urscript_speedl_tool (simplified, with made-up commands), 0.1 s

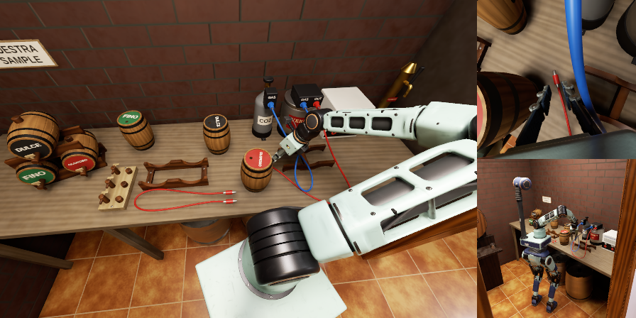R 164 620 502, -29 93 23, 73 6 69, 28. Base. Head -26 52. Camera 701, 0 78 62, 100 0 0

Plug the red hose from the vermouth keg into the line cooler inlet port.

speedl(in_tool([-0.003, 0.002, 0.113, 0.00, 0.00, 0.00]), a=5)
rq_move(202)
set_base([0.000, 0.000, 0.00])
set_head([0.00, 0.00])
